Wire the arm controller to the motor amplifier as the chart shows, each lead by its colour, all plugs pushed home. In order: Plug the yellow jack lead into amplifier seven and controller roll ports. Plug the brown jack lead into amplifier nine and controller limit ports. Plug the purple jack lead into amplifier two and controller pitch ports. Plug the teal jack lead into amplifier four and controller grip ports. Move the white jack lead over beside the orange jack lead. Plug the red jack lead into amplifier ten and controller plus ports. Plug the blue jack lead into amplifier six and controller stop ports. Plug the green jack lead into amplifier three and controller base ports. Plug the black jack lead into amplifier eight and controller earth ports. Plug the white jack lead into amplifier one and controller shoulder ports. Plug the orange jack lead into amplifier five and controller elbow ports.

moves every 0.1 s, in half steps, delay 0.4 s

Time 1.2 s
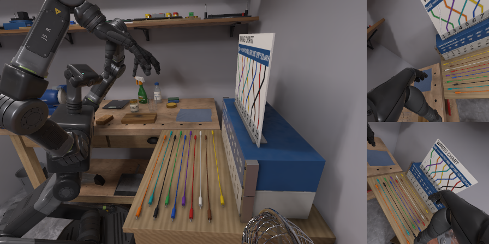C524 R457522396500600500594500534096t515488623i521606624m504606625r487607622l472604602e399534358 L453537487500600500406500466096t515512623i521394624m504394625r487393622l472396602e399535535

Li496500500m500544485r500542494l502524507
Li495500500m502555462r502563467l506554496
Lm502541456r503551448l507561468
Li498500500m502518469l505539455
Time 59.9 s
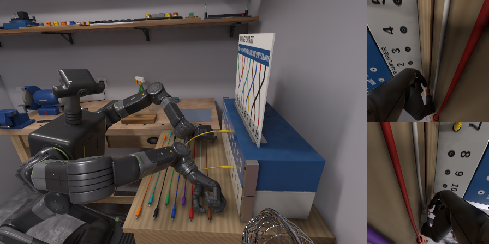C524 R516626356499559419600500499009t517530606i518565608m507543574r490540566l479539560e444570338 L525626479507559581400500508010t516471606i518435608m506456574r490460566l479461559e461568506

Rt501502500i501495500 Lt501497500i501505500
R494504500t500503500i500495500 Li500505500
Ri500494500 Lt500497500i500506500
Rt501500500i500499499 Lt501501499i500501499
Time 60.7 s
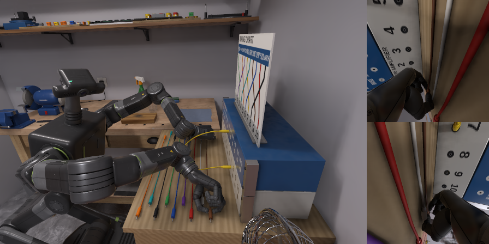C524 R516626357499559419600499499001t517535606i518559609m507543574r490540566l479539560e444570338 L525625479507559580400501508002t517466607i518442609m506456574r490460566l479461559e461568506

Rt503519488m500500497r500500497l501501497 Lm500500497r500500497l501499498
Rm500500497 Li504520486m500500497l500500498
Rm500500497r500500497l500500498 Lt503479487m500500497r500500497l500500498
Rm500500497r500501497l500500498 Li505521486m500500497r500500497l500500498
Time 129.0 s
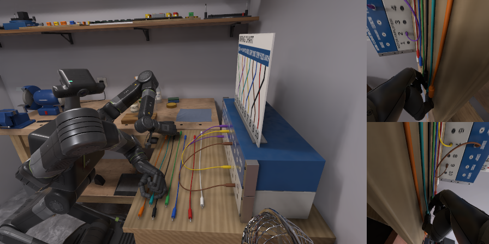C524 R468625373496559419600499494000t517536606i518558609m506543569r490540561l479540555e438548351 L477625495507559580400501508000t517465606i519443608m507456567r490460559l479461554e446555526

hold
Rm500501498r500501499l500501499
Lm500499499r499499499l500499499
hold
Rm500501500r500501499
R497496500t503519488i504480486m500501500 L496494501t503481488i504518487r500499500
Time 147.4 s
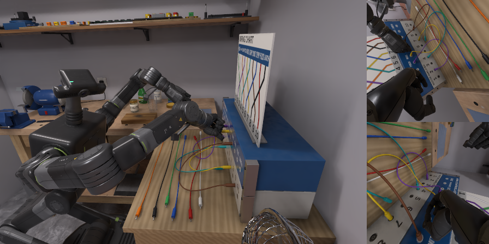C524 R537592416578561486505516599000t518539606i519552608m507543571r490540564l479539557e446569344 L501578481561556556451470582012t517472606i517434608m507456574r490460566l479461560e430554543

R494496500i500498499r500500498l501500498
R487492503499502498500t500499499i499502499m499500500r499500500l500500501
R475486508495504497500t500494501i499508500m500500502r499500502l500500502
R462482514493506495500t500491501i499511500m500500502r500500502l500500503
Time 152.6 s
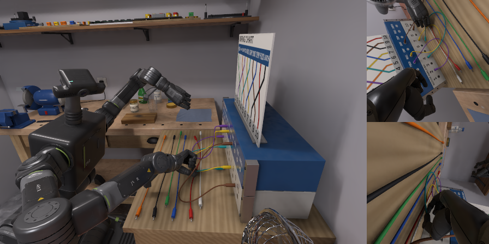C524 R509622405581559504496500600000t518538608i519552609m507543574r490540566l479539559e429584316 L501578481561556556451470582012t517472606i517434608m507456574r490460566l479461560e430554543

Ri505481484m500500497
Rm500500497r500500497l500500498
Rm500500497l500500498
Rm500500497r500501497l500500498
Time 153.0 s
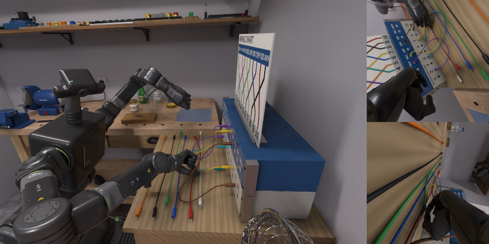C524 R509622405581559504496500600000t518538607i519551608m507543571r490540563l479539556e429584316 L501578481561556556451470582012t517472606i517434608m507456574r490460566l479461560e430554543

Rm500500497l500501498
hold
Rm500501498r499501499l500501499
Rl500501499
Rm500501499r500501499
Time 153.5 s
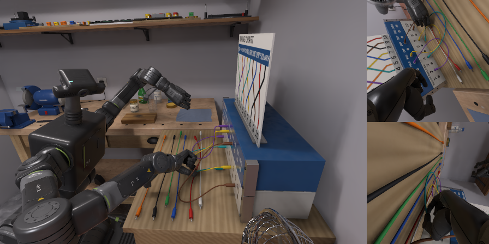C524 R509622405581559504496500600000t518538607i519551608m507543566r490540559l479540553e429584316 L501578481561556556451470582012t517472606i517434608m507456574r490460566l479461560e430554543

Rr500501499
R497496503
R495490507500502500500r500501499
R492484512500504500500
R489478518497506500500
R487478525497510500500
R487476530494512500500
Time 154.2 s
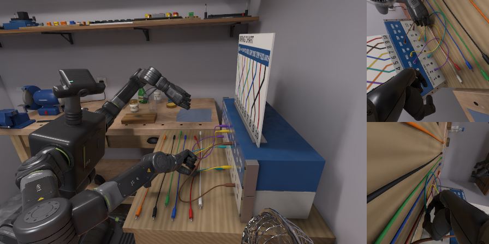C524 R509622405581559504496500600000t518538607i519551608m507545563r490542556l478541551e429584316 L501578481561556556451470582012t517472606i517434608m507456574r490460566l479461560e430554543

R490482528494510500500t503522484e521486521
R491484521497508500500e516484518
R494490511
R495494504499502498500
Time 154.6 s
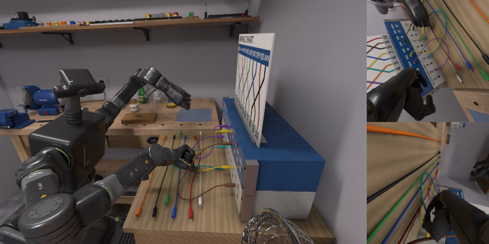C524 R507618409581559499501501600000t518538607i519551608m507545563r490543556l478541551e431583317 L501578481561556556451470582012t517472606i517434608m507456574r490460566l479461560e430554543

hold
hold
hold
R498494507500502500500
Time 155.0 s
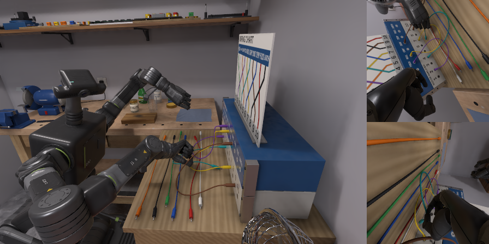C524 R506616412581559493506503600000t518538607i519551608m507545563r490543556l478541551e434581321 L501578481561556556451470582012t517472606i517434608m507456574r490460566l479461560e430554543

R496488514498504501500
R492480528497506500500
R489472539497510500500
R486462544496512501500
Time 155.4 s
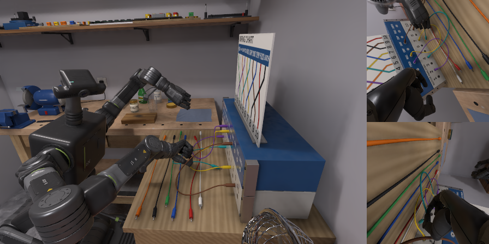C524 R506616412581558493506504600000t518538607i519551608m507545563r490543556l478541551e434581321 L501578481561556556451470582012t517472606i517434608m507456574r490460566l479461560e430554543

R484452543493512501500
R482444531493512501500
R479434521493512501500
R478430514493512501500e499444535
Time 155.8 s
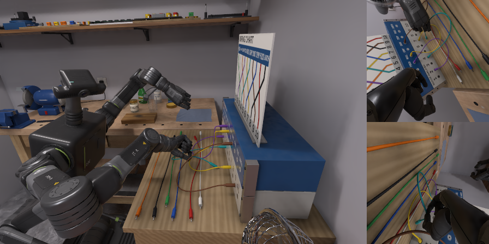C524 R504612418580559488511505599000t518538607i519551608m507545563r490543556l478541551e438578326 L501578481561556556451470582012t517472606i517434608m507456574r490460566l479461560e430554543

R475428511493514501500e492438533
R473432505496520501500
R470440497496526501500
R467444489497532500500
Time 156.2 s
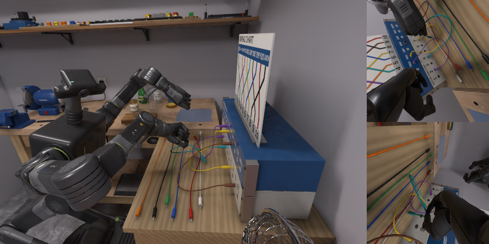C524 R501601424578559478519510598000t518538607i519550608m507545563r490543556l478541551e441570334 L501578481561556556451470582012t517472606i517434608m507456574r490460566l479461560e430554543

R464450486500538500500
R463454482500540500500
R465458481500540500500
R465468475500540500500
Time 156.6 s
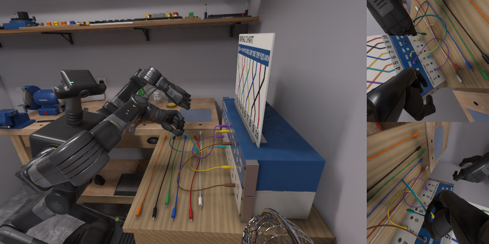C524 R496589424574558465533514593000t518538607i519550608m507545563r490543556l478541551e439558341 L501578481561556556451470582012t517472606i517434608m507456574r490460566l479461560e430554543

R465480472500542500500e484462530
R465498466500542500500e485468526
R466510464500540500500
R466520461500540500500
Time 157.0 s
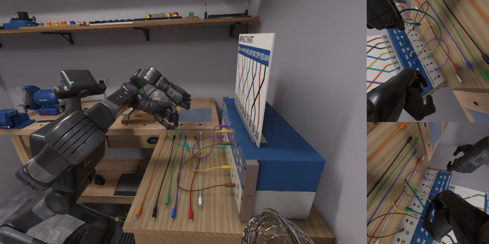C524 R489580420562558447557514581000t518538607i519550608m507545563r490543556l478541551e436549347 L501578481561556556451470582012t517472606i517434608m507456574r490460566l479461560e430554543

R467520459498542501500
R467518459497542500500
R467520459499540498500e488480516
R470524462500536500500e481476514
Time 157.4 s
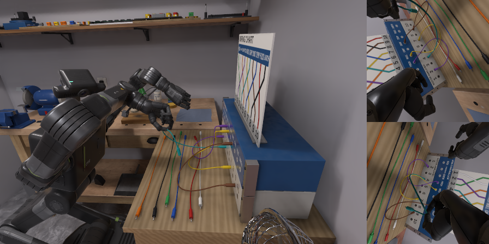C524 R481580412545559432577513562000t517538607i519550607m507545563r490543556l478541551e433543352 L501578481561556556451470582012t517472606i517434608m507456574r490460566l479461560e430554543

R473528463502534499500e486482515
R478536469500530497500t504523484e501496510
R482540470500526497500e502496511
R485544473500522497500e496492514
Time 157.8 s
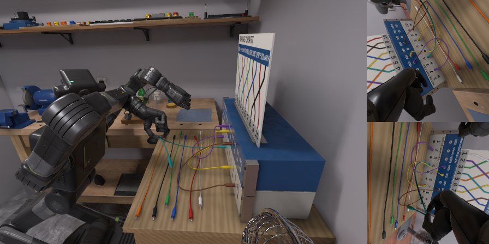C524 R475585404524558422591513538000t517538607i519550607m507545563r490543556l478541551e432540355 L501578481560556556451470582012t517472606i517434608m507456574r490460566l479461560e430554543

R485538476502520496500e498494513
R487530482500516497500e505502509
R491518487502510499500t504523483e507504505
Re504504502
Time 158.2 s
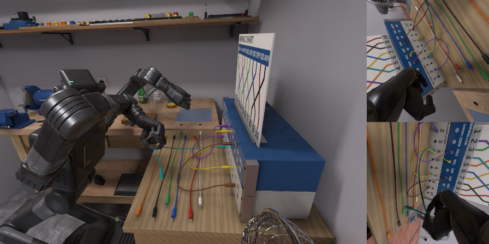C524 R470593398509558419597512520000t517539608i519550607m507545563r490543556l478541551e431538357 L501578481560556556451470582012t517472606i517434608m507456574r490460566l479461560e430554543

R496502495500502500500
hold
hold
hold
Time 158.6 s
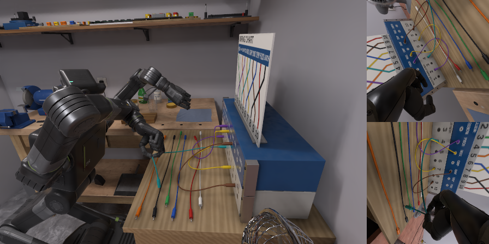C524 R468598395502558419599510510000t517539608i519550607m507545563r490543556l478541551e431537359 L501578481561556556451470582012t517472606i517434608m507456574r490460566l479461560e430554543

hold
R497494500
R496490501500502500500
R493482501500504500500
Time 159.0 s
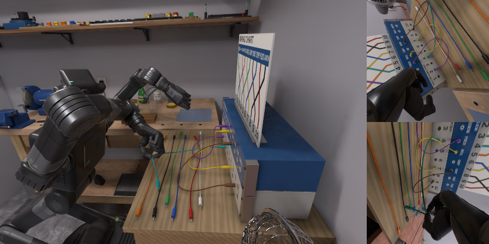C524 R468598394502558419599510510000t517539608i519550607m507545563r490543556l478541551e431538359 L501578481561556556451470582012t517472606i517434608m507456574r490460566l479461560e430554543

R490478501500504500500
R492480499500504500500
R494486500
R497492500
R497496500
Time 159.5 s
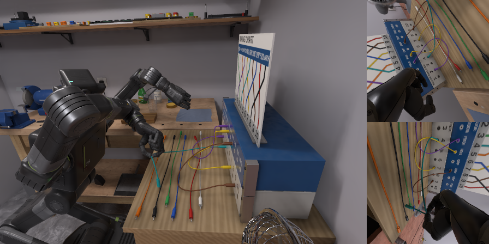C524 R468597395501558419599510508000t517539608i519550607m507545563r490543556l478541551e430537359 L501578481561556556451470582012t517472606i517434608m507456574r490460566l479461560e430554543

hold
hold
hold
hold
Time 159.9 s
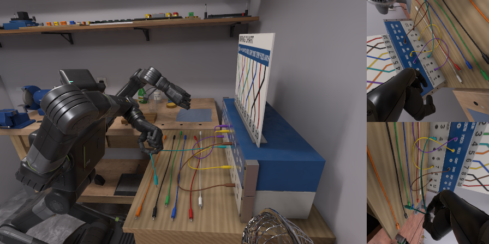C524 R467594395499558419599511507000t517539608i519550607m507545563r490543556l478541551e429536360 L501578481561556556451470582012t517472606i517434608m507456574r490460566l479461560e430554543

R497498497
hold
hold
hold
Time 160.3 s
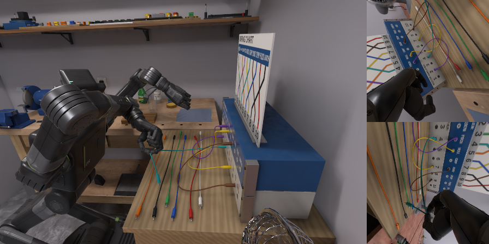C524 R467594395499558419599511507000t517539608i519550607m507545563r490543556l478541551e429536360 L501578481561556556451470582012t517472606i517434608m507456574r490460566l479461560e430554543

hold
hold
hold
hold
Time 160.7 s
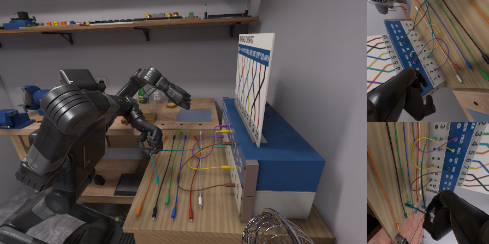C524 R467594395499558419599511507000t517539608i519550607m507545563r490543556l478541551e429536360 L501578481561556556451470582012t517472606i517434608m507456574r490460566l479461560e430554543

hold
hold
hold
hold
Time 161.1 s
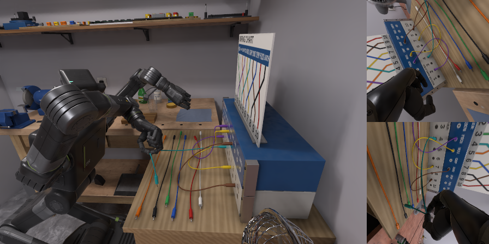C524 R467594395499558419599511507000t517539608i519550607m507545563r490543556l478541551e429536360 L501578481561556556451470582012t517472606i517434608m507456574r490460566l479461560e430554543

hold
hold
hold
hold
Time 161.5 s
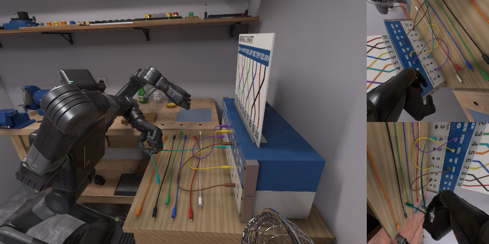C524 R467594395499558419599511507000t517539608i519550607m507545563r490543556l478541551e429536360 L501578481561556556451470582012t517472606i517434608m507456574r490460566l479461560e430554543

hold
hold
hold
hold
